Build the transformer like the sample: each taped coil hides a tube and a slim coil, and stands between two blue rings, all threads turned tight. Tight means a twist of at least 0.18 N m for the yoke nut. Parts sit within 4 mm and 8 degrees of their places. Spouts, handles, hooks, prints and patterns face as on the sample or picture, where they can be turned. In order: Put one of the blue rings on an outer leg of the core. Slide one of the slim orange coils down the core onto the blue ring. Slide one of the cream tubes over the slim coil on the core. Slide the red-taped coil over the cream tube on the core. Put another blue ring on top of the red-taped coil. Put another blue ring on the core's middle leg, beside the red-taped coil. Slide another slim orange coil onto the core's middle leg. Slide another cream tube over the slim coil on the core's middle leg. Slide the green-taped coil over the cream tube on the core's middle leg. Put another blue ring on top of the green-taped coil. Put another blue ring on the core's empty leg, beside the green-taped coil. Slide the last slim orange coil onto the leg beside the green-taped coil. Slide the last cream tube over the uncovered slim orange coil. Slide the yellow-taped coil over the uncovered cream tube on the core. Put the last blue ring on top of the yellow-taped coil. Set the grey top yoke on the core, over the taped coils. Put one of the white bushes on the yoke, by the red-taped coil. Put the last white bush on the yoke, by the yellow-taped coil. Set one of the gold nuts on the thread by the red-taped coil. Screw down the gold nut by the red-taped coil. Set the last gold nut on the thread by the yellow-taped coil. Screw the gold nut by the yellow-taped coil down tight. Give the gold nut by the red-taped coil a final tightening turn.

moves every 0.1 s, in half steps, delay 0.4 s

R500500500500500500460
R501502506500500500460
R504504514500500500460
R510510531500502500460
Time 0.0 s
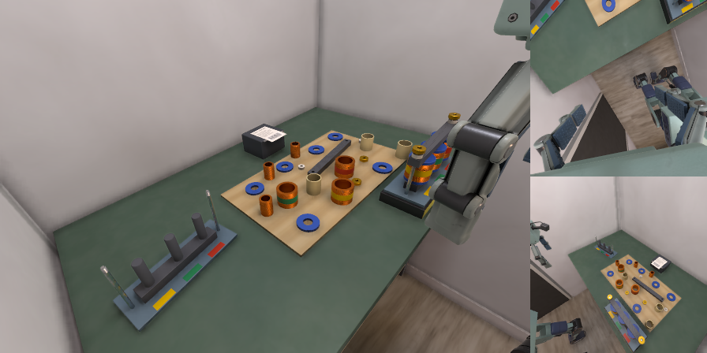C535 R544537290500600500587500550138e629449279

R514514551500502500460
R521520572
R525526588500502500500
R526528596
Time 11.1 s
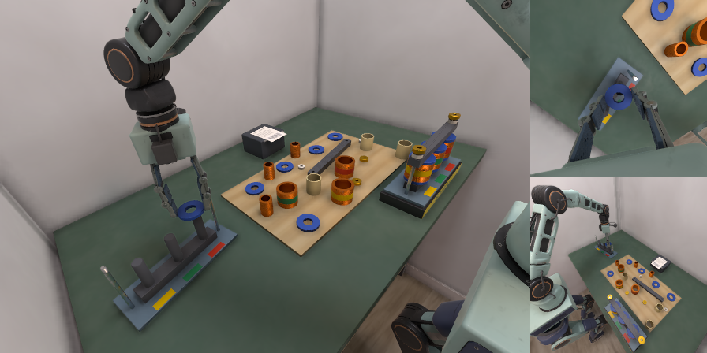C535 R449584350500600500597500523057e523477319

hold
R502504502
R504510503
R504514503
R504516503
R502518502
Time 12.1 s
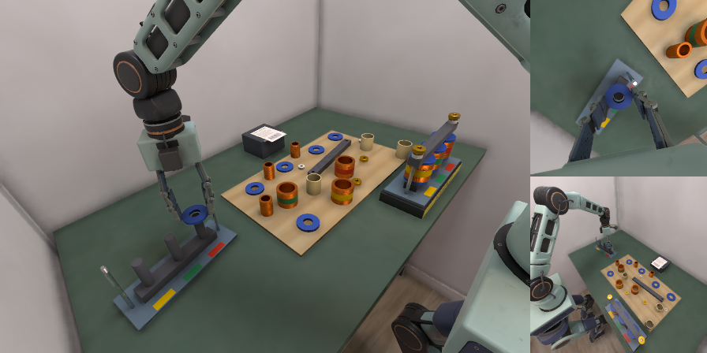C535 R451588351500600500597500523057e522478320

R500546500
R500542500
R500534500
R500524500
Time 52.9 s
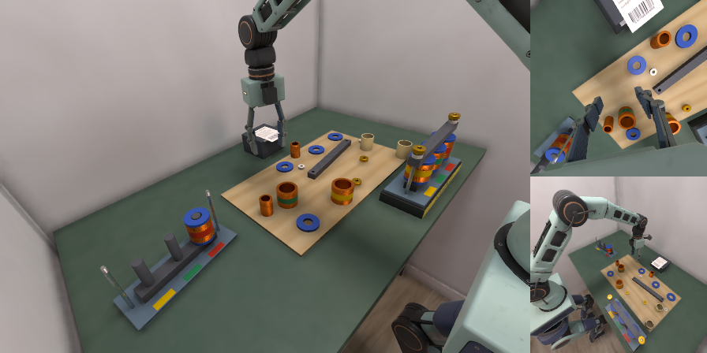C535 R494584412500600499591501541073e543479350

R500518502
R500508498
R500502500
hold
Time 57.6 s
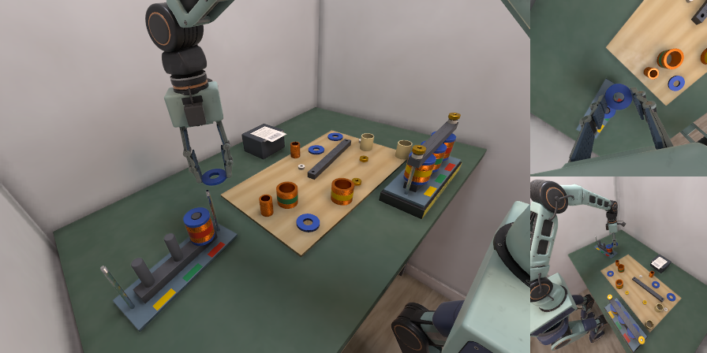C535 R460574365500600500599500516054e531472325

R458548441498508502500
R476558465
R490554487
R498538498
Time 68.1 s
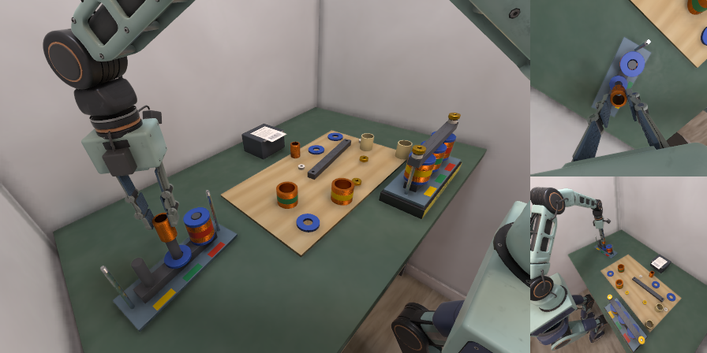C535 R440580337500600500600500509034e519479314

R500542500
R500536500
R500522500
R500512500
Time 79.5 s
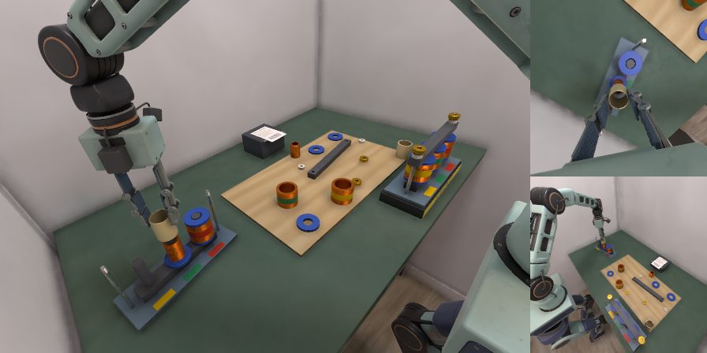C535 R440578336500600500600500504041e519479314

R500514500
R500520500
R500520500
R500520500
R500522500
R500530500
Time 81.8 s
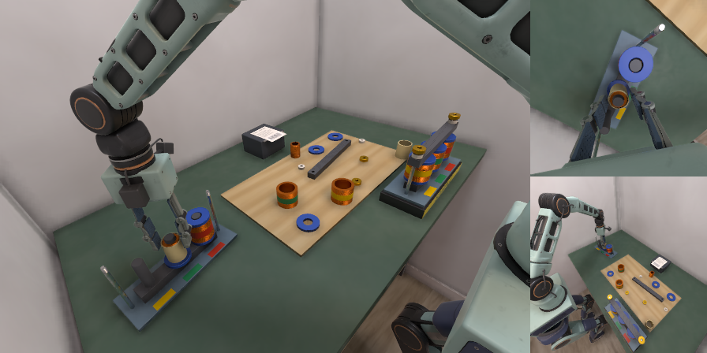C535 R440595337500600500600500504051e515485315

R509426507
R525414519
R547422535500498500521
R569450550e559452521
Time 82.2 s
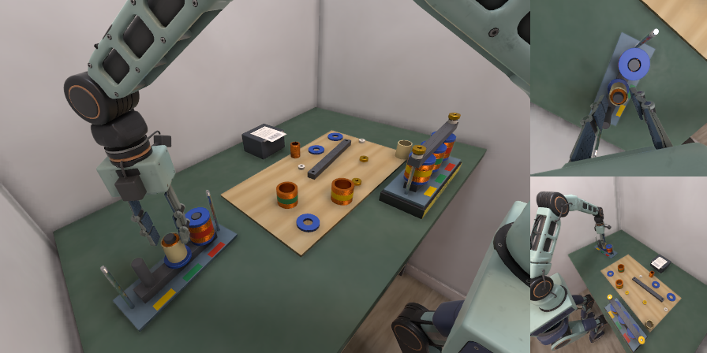C535 R440589337500600500600500504051e516483315

R582480560
R587502566500498500500
R586512564500496498500
R586516564
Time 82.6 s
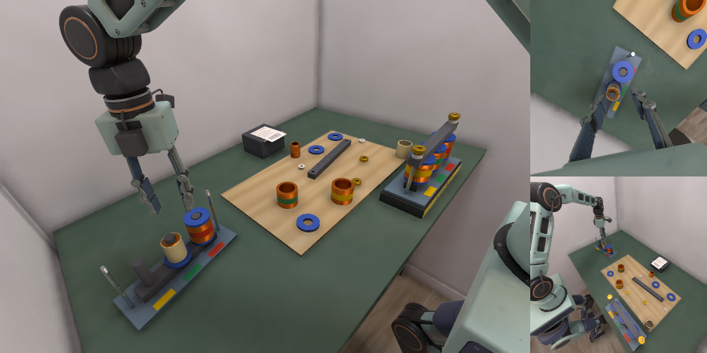C535 R448573342500600500600500505058e524474315

R586516564500498498500
R586514564500498500500
R588516564500498500500
R589518566
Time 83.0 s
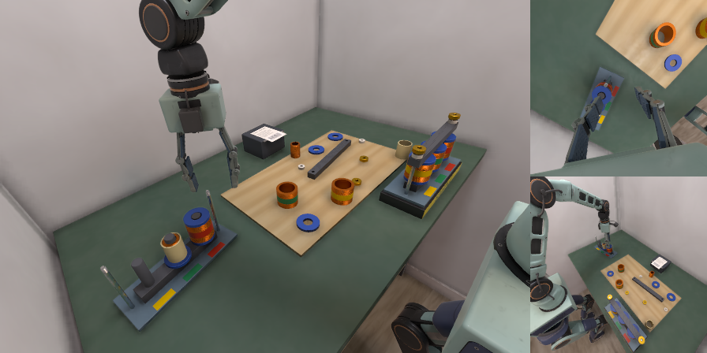C535 R467573356500600500600500506072e536466320

R584528564500498498500
R578540559
R562554545500498498500
R540562529
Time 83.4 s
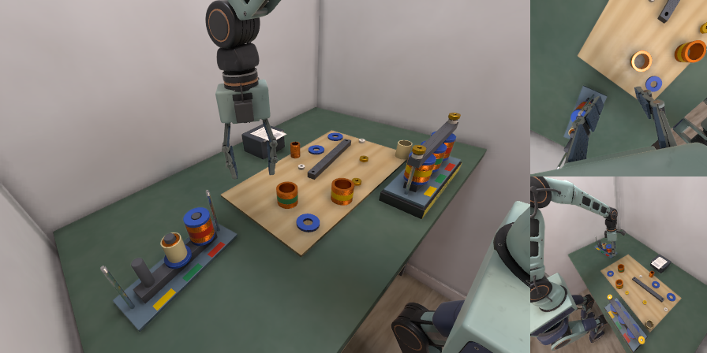C535 R486577370499600500600501508072e545462324

R518556514
R506538503502500500500
R502520500
R500508500
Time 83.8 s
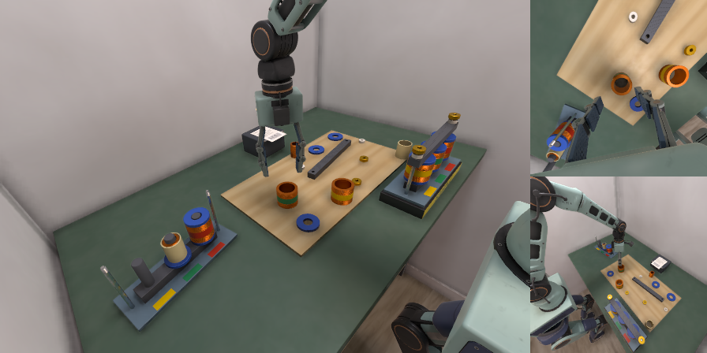C535 R502587382500600499600500509072e549463331

hold
hold
hold
R500508500
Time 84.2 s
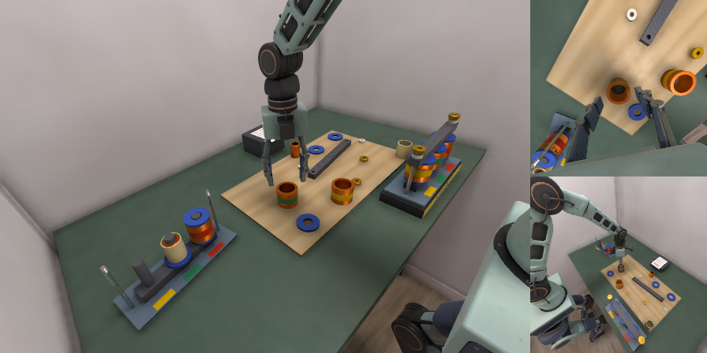C535 R503594383500600500600500510072e547466334

R500516500
R500528500
R500534500
R500530500
R500520500
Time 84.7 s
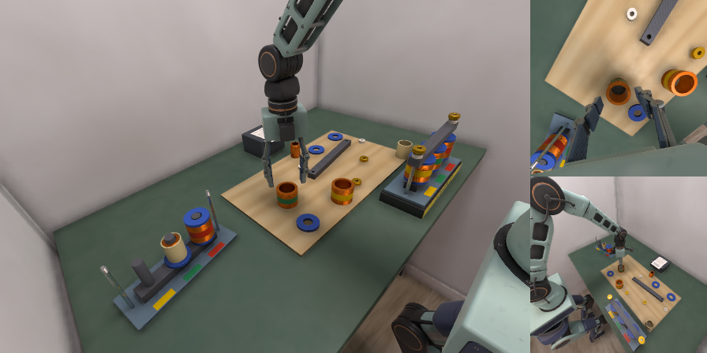C535 R503595383500600500600500509072e547466335

R500510498
hold
R500500500
R500498502500500500478
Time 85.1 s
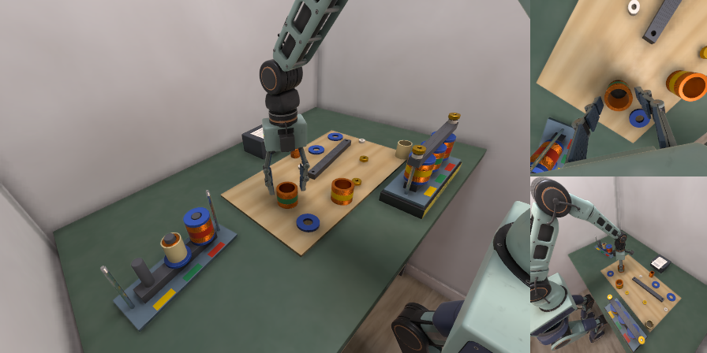C535 R503602383500600500600500509072e544469337

hold
R500500500
hold
hold
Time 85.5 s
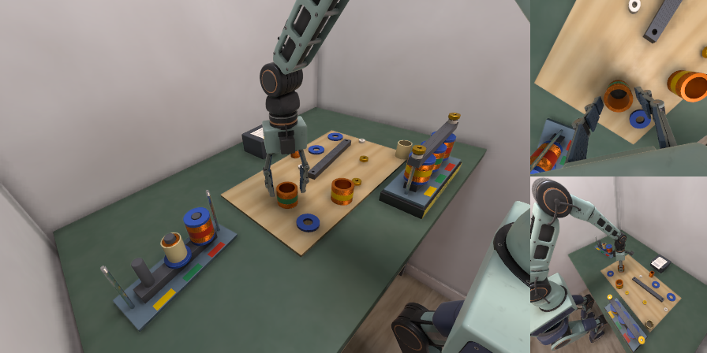C535 R503603383500600500600500510072e544470338

hold
R500500500
R500492500500500500504
R500478498
R498456498
R496438497
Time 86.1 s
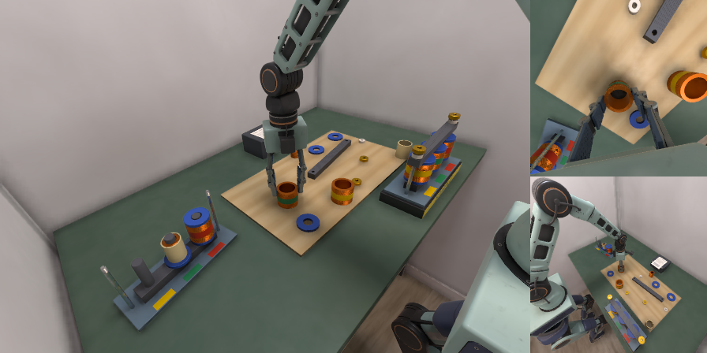C535 R503602383500600500600500509057e544470338

R483418490
R469410480
R451418466
R440434455500502500500
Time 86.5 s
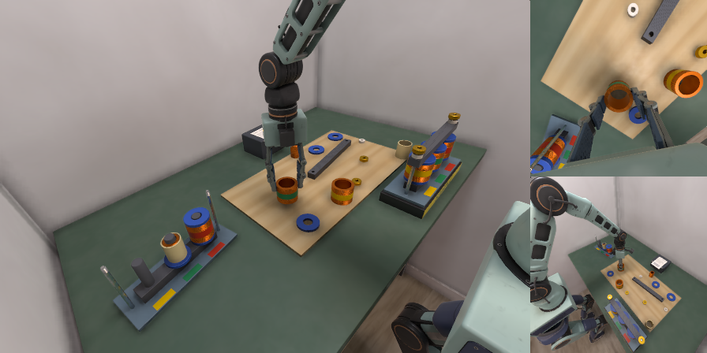C535 R503596382500600500600500509057e545467336

R429450448
R422462443500502500500
R420468441500502500500
R420468441
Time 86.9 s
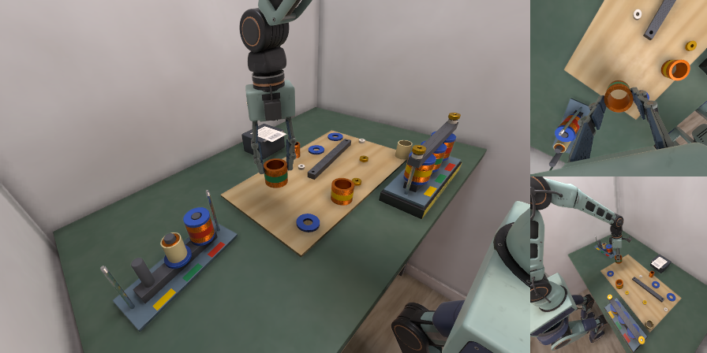C535 R495578377500600500600500509057e549462327

R418468440498502502500
R418468440
R420470439500502500500
R420470439500504500500
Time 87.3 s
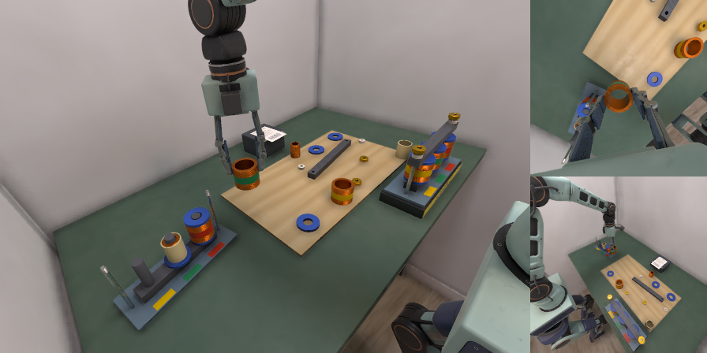C535 R478570364501600500600499507057e545462322

R420478439
R420490441500502502500
R429522448
R443552459
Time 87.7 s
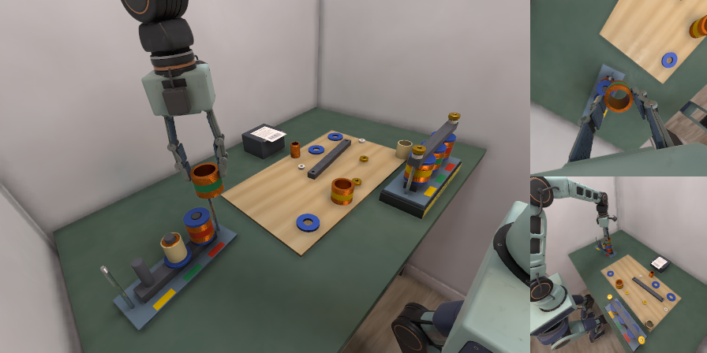C535 R460563351501600500600499506057e537465318

R467564476
R487560490
R498544498
R502526502
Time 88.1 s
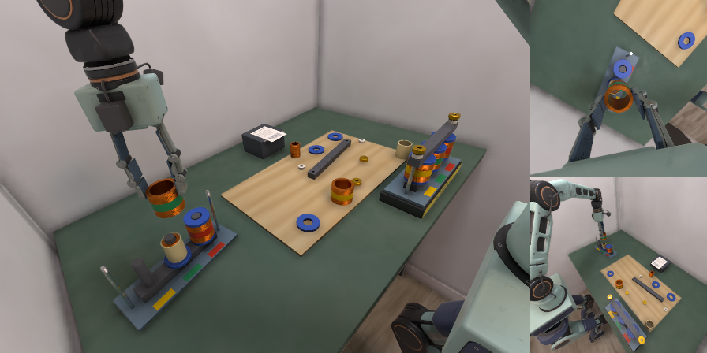C535 R443565339501600500600499504057e526473314

R500510502
hold
hold
R502496500
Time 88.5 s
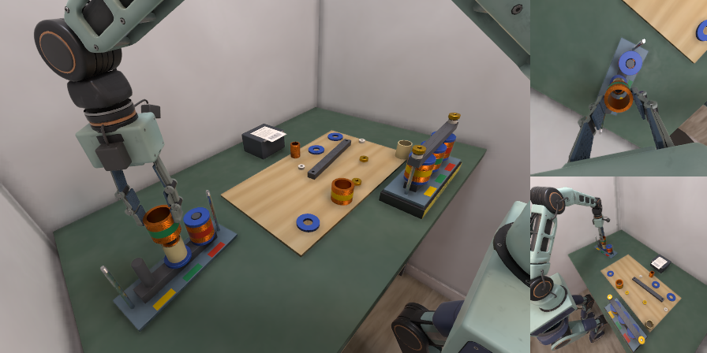C535 R440577336500600500600500504057e520478314

R502498500
R502504500
R500510500500502500500
R500514500
R500518500
R500518500
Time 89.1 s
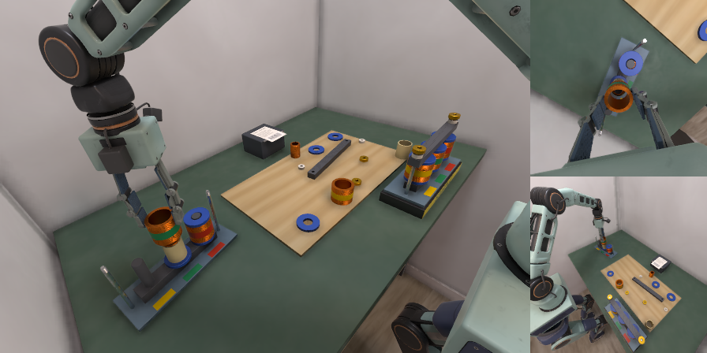C535 R440578337500600500600500504057e520479314

R500520500
R502526500
R500536500
R500538500
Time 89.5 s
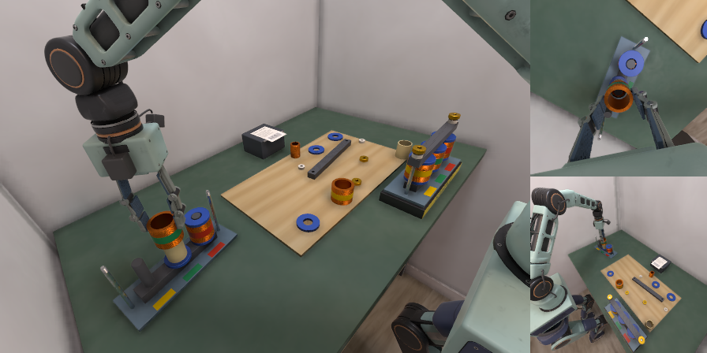C535 R440581337500600500600500503057e519480315

R500536500
R502524500
R502514500
R500506500
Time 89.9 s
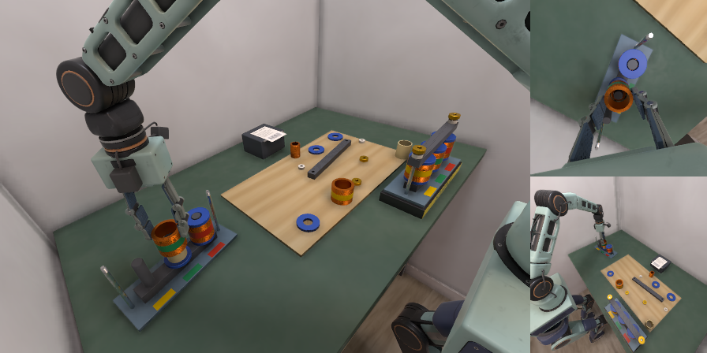C535 R440588337500600500600500503057e517482315

hold
hold
R500500500500500500511
hold
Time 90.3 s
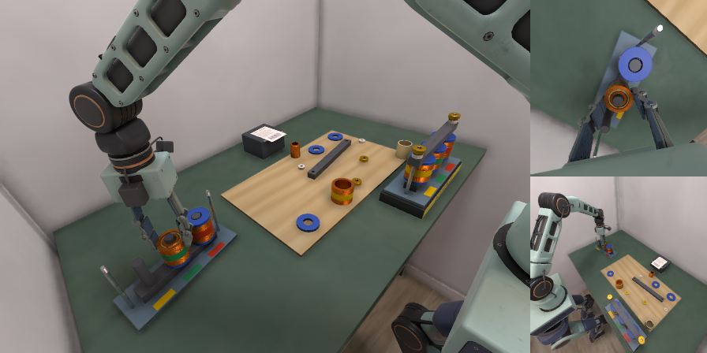C535 R440594337500600500600500503057e515484316

hold
hold
hold
R500490500
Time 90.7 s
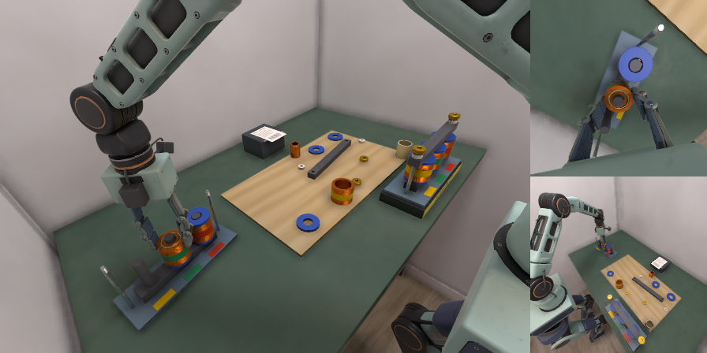C535 R440595337500600500600500503060e515485316

R502476500
R502456502
R507438507
R522426528
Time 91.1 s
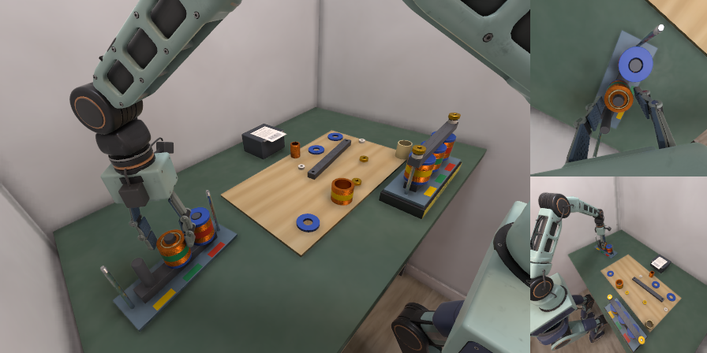C535 R440594337500600500600500503068e515485316

R538430548500500500504
R552456566
R564484577
R569502584
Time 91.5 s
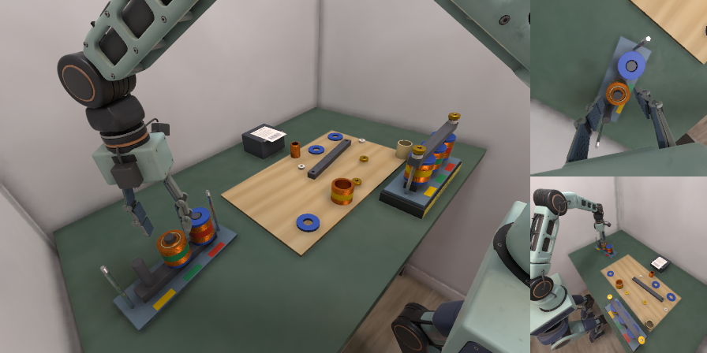C535 R441583338500600500600500503068e518481315

R569508584
R569512584
R569512584
R567510584
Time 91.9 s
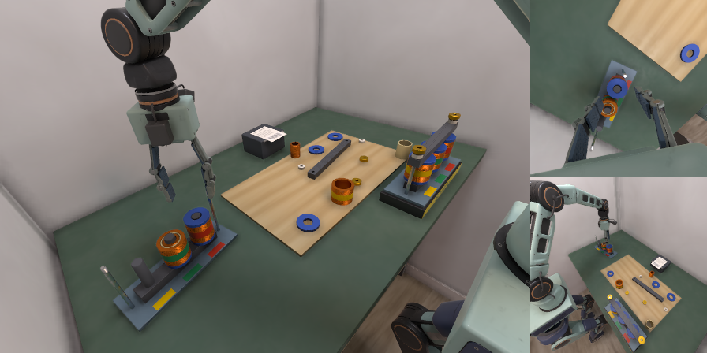C535 R454575353499600500600500503072e527473319

R569510584
R569512584
R569512584
R569512582e528508545
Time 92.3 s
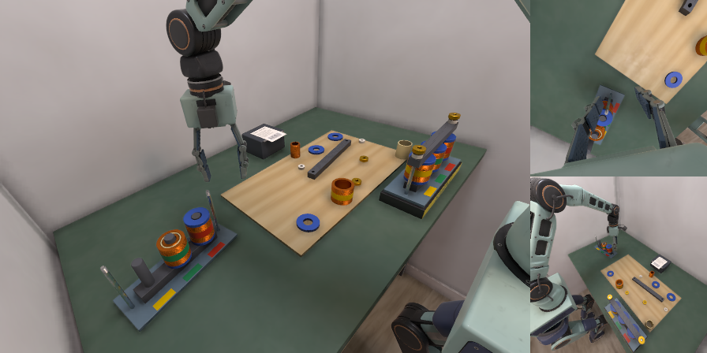C535 R469578372500600500600500503072e534470327

R569510584e528510545
R569510584
R567512582
R569512584
